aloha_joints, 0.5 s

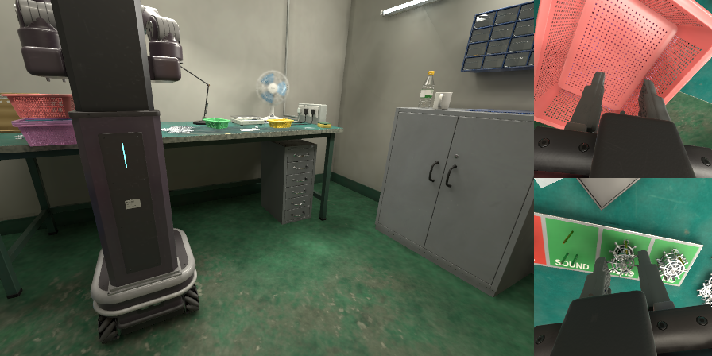R joints -20 64 22 63 -1 31 -1, 505 -29 797, 0 -1 -100, 37 -93 1, 34. L joints 12 8 21 127 -1 24 0, 326 245 1013, -1 0 -100, 19 -98 -1, 41. Torso joints 767. Base. Camera -1108 -65 963, 84 -43 -32, -45 -89 2
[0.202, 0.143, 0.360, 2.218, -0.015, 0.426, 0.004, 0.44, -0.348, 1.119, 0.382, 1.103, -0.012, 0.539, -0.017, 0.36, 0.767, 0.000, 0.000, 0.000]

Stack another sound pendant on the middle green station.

[0.202, 0.143, 0.360, 2.218, -0.015, 0.426, 0.004, 0.44, -0.347, 1.157, 0.380, 1.078, -0.012, 0.530, -0.017, 0.30, 0.767, 0.000, 0.000, 0.000]
